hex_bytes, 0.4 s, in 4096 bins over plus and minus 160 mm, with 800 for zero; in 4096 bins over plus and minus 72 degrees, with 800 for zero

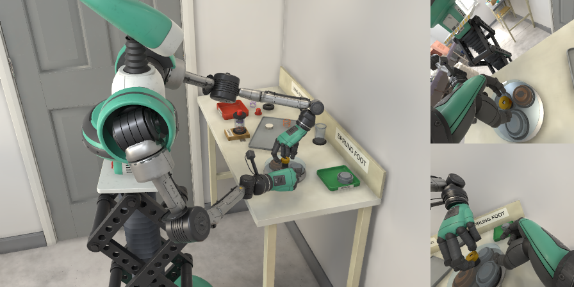R 239 951 1392, 37 41 84, 92 -26 -28, 21, tips 15 22 124, 15 72 125, 6 43 74, -10 40 66, -21 39 60. L 229 952 1483, 0 100 -1, 94 0 33, 42, tips 15 -18 124, 24 -76 125, 7 -75 125, -10 -40 66, -21 -39 59. Base. Camera 1020, -2 51 86, 100 3 0

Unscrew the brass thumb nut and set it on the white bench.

800800800800800800C6080080080080080080080080080080080080080080080080180180C8027F97F9ACD7FF78D800800864800800832800800800800800800800800800800
